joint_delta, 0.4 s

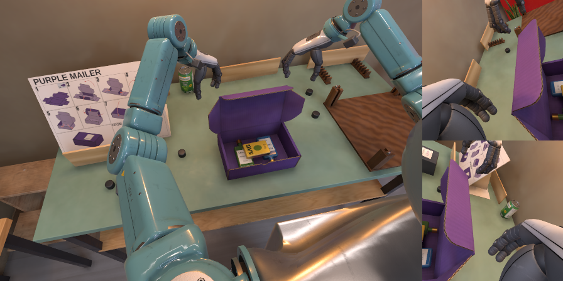R joints 71 20 -35 68 63 -92 -21, 594 -162 1062, -14 -3 -99, 62 77 -11, 64, tips 15 7 124, 21 86 126, 4 86 125. L joints 73 19 -39 67 65 -90 -18, 595 140 1062, -14 3 -99, -63 77 11, 63, tips 15 -8 125, 21 -86 125, 4 -86 125. Torso joints 350. Base. Camera 71 215 1517, 58 -9 -81, -19 -98 -4

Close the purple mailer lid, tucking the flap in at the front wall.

R466501498531492523510501t500500500i500500500m500500501 L468503498531494519505501t500500500i500500500m500500500 B500500500
